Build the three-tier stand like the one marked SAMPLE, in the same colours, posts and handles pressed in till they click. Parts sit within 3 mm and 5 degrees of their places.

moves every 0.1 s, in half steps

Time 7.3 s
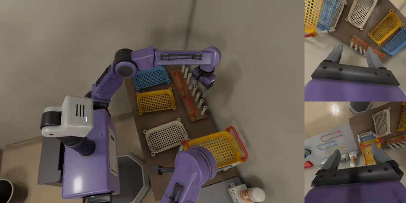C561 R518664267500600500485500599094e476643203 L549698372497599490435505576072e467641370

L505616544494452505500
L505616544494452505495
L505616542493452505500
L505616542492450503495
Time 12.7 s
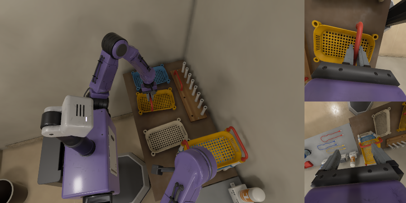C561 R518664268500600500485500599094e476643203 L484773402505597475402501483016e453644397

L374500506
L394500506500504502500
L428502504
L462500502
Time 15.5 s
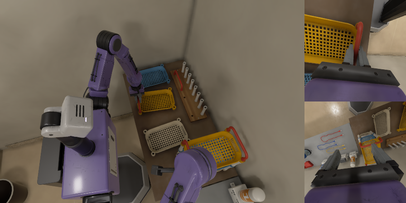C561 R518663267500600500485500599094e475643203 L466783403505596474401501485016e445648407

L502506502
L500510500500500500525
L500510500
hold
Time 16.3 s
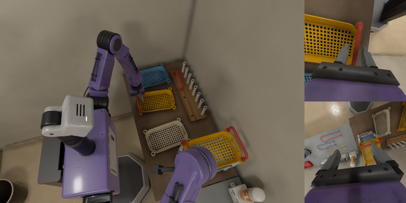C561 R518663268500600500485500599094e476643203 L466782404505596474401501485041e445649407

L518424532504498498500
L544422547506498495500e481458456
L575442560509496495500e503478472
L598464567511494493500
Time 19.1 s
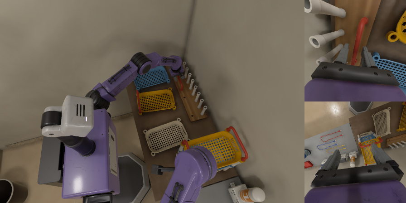C561 R518664268500600500485500599094e476643203 L540787453524597507407525474041e477682404

L506524501
hold
hold
hold
L500500500502500500460
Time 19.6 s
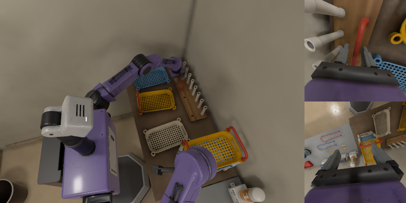C561 R518663267500600500485500599094e476643203 L541789453525597507407525474041e478685404

hold
hold
hold
L500484500
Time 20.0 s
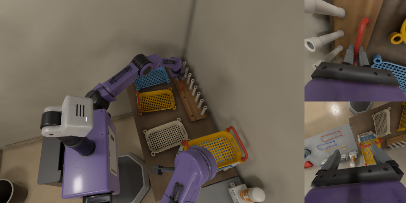C561 R518664267500600500485500599094e476643203 L541789453525597508407526474016e478685404

L500456500
L497422494
L494396485498502500500
L486394461500504500500
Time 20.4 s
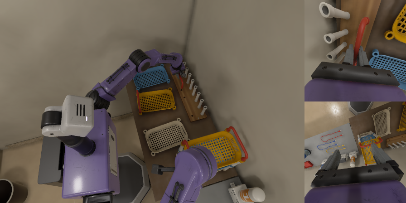C561 R518664268500600500485500599094e476642203 L540775452525596507407526474016e476675402

L476412432500506500500
L465448405500510502500
L459486388498512502500
L456516382498512502500
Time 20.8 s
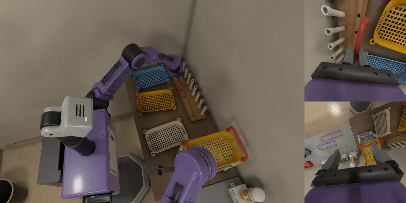C561 R518663267500600500485500599094e476642203 L534767435525597506406526480016e472659395

L458530380498510500500
L462532392500510500500
L468526411500508500500
L477518440500506502500
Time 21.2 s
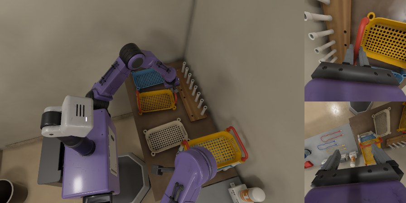C561 R518664267500600500485500599094e476642203 L528772417526596505405526485016e471652389

L488510467
L497504488498502500500
hold
hold
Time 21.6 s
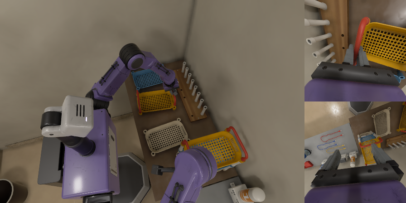C561 R518664268500600500485500599094e476642203 L527773415526597504404526486016e471652388

hold
L500520500
L502538502502500500500
L502548502
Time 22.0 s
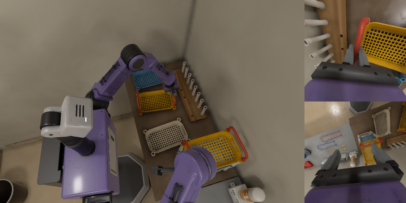C561 R518663267500600500485500599094e476643203 L527777415526597504404526486016e472654389

L502542502
L500538500
L498534500
L500534500
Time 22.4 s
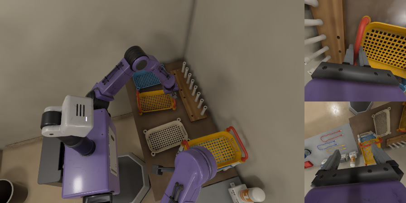C561 R518663267500600500485500599094e476643203 L528784415526597505404526486016e475659391

L502532500
L502532500
hold
hold
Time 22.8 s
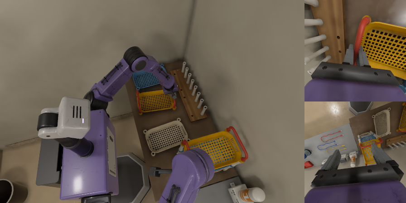C561 R516663267501600500485500599094e476642203 L528784415527596505405528486016e475660392

L500528500
L500518500
L498508500
L500498500
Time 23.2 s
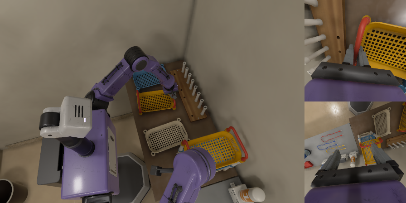C561 R517664267500600500485500599094e476643203 L528784415526596505405527486016e475660392

L498490498
L498488498
L498488498
hold
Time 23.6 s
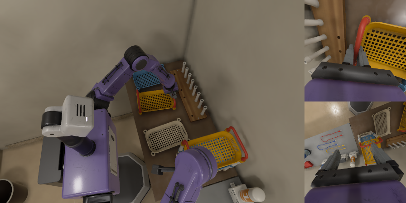C561 R518663267500600500485500599094e475643203 L527783415526596505405527486016e474658391

hold
hold
L500510500
L500516500500498502524
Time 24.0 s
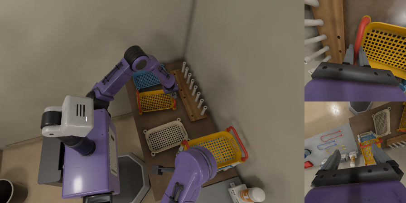C561 R518663268500600500485500599094e475642203 L528784415526596505405526486016e474658391

L498514500
hold
hold
L498496500
L494474499
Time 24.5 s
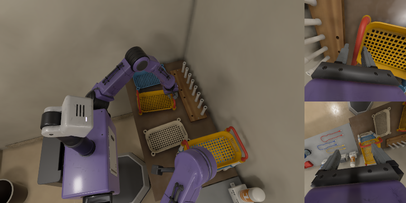C561 R518663267500600500485500599094e476642203 L527785415525597505405526485040e475660391

L490448497500504500500
L497428494506516499500
L511424493514530498500
L536442494520544498500
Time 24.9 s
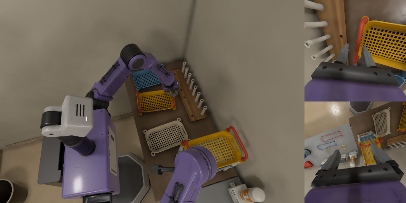C561 R518663268500600500485500599094e476642203 L527774414526596506404527494040e471652388

L554466494524554497500
L566484495526558497500
L570492494528560497500
L570492494528560497500
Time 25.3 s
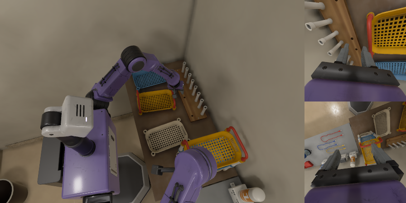C561 R518664267500600500485500599094e476642203 L537769413531594511409526531040e473652384

L568492494528560497500
L568492492528560497500
L568492492528560497500
L568492492528560497500
